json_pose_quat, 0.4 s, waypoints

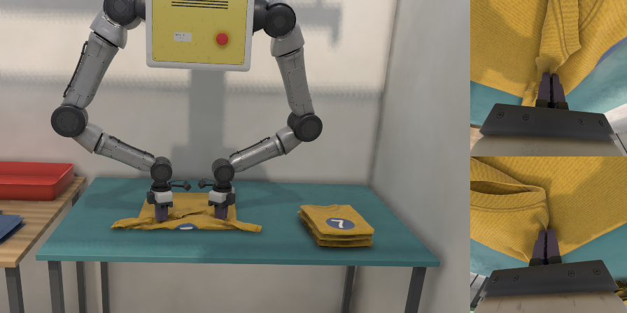R 67 -88 19, 0 0 -100, 84 -55 0, 2. L 29 121 29, 0 0 -100, -92 -40 0, 3. Base. Camera -1334 -50 668, 96 -5 -29, -4 -100 5
{"right": {"position": [0.067, -0.088, 0.019], "rotation": [0.002, 0.879, 0.476, 0.000], "gripper": 0.002}, "left": {"position": [0.029, 0.121, 0.029], "rotation": [0.000, 0.837, -0.548, 0.000], "gripper": 0.003}, "base": [0.000, 0.000, 0.000]}

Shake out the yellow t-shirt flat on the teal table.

{"right": {"position": [0.060, -0.088, 0.033], "rotation": [0.002, 0.866, 0.499, 0.000], "gripper": 0.000}, "left": {"position": [0.025, 0.122, 0.040], "rotation": [0.000, 0.829, -0.559, 0.000], "gripper": 0.000}}
